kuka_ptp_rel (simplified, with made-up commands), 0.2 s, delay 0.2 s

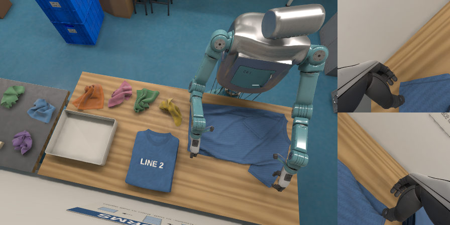R joints 34 14 -10 88 12 -76 9, 590 -255 848, -1 0 -100, 100 0 -1, 45, tips 15 17 124, 22 77 125, 4 77 125. L joints 53 12 -22 58 16 -63 14, 674 230 848, 0 0 -100, -100 -1 0, 40, tips 15 -19 124, 22 -74 125, 4 -74 125. Torso joints 316. Base. Camera 816 -358 1982, -36 -8 -93, -20 98 -1

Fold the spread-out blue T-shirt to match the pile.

R: PTP_REL {A1 0.13, A2 -0.05, A3 -0.08, A4 -0.62, A5 0.01, A6 0.36, A7 -0.07}
R: GRIP(44.8)
L: PTP_REL {A1 0.14, A2 -0.25, A3 0.13, A4 -0.90, A5 -0.11, A6 0.52, A7 -0.25}
L: GRIP(39.8)
SET_torso({t1 1.7})
